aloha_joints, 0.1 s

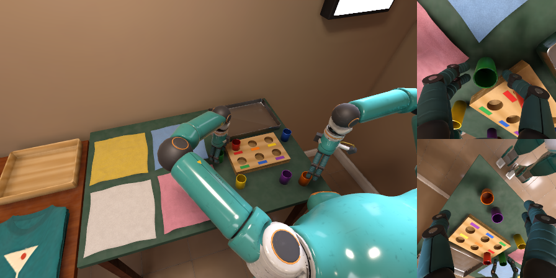R joints 107 62 -67 132 105 -90 -41, 329 -109 1005, 0 1 -100, -72 70 0, 126, tips 0 -75 146, 12 74 147, -12 74 147. L joints 110 60 -100 89 -76 71 4, 538 205 898, -1 0 -100, 71 -70 0, 57, tips 0 37 146, 12 -37 147, -12 -37 147. Torso joints 448. Base. Camera -32 399 1685, 64 -16 -75, -26 -97 -1
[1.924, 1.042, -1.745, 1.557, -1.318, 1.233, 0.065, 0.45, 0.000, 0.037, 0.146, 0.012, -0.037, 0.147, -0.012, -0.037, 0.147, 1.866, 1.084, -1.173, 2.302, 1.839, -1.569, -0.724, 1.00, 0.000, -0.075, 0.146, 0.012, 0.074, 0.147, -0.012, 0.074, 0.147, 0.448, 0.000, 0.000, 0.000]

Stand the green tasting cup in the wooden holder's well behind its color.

[1.924, 1.042, -1.745, 1.557, -1.318, 1.233, 0.065, 0.39, 0.000, 0.033, 0.146, 0.012, -0.032, 0.147, -0.012, -0.032, 0.147, 1.866, 1.084, -1.173, 2.302, 1.839, -1.568, -0.724, 1.00, 0.000, -0.075, 0.146, 0.012, 0.074, 0.147, -0.012, 0.074, 0.147, 0.448, 0.000, 0.000, 0.000]
